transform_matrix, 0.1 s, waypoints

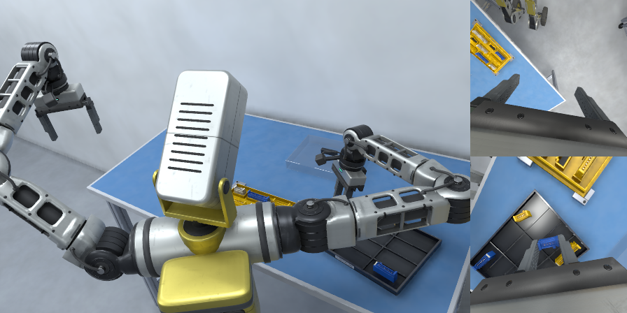R 319 -339 97, -4 25 -97, 99 17 0, 38. L 347 328 440, 0 0 -100, 0 100 0, 110. Base. Camera -566 -153 927, 82 8 -57, -2 -99 -17
right matrix: -0.161 0.986 -0.041 0.319 0.954 0.166 0.249 -0.339 0.252 0.001 -0.968 0.097; gripper: 0.038
left matrix: -1.000 -0.002 0.001 0.347 -0.002 1.000 0.000 0.328 -0.001 0.000 -1.000 0.440; gripper: 0.110
base: 0.000 0.000 0.000

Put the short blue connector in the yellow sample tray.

right matrix: 0.389 0.915 0.103 0.331 0.886 -0.403 0.232 -0.291 0.254 0.001 -0.967 0.101; gripper: 0.000
left matrix: -1.000 -0.002 0.001 0.347 -0.002 1.000 0.000 0.327 -0.001 0.000 -1.000 0.440
base: 0.001 0.000 0.001
